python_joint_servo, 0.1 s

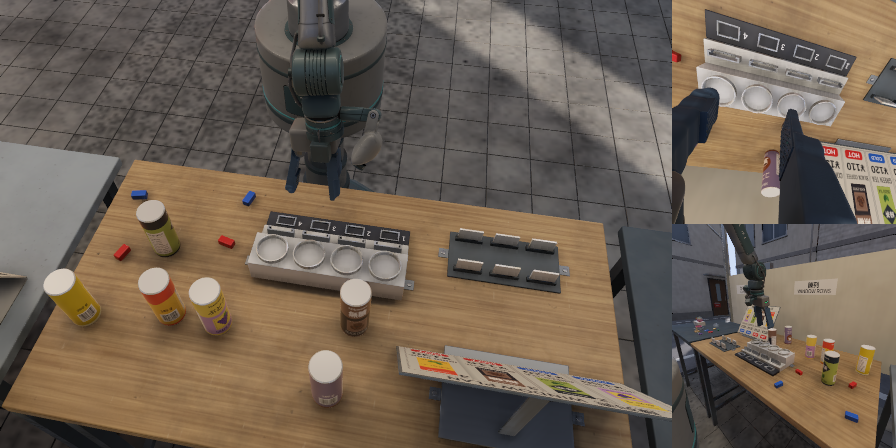R joints -11 27 114 7 28 8, 557 117 214, 18 10 -98, 5 99 11, 68. Torso joints 313. Base. Camera 1201 236 1017, -57 -10 -81, -16 99 -1
arm.servo_j([-0.191, 0.468, 1.988, 0.129, 0.485, 0.143])
arm.gripper.move(0.068)
torso.move(0.313)
base.move(0.000, 0.000, 0.000)

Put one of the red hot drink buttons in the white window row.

arm.servo_j([-0.117, 0.509, 2.039, 0.159, 0.278, 0.077])
arm.gripper.move(0.061)
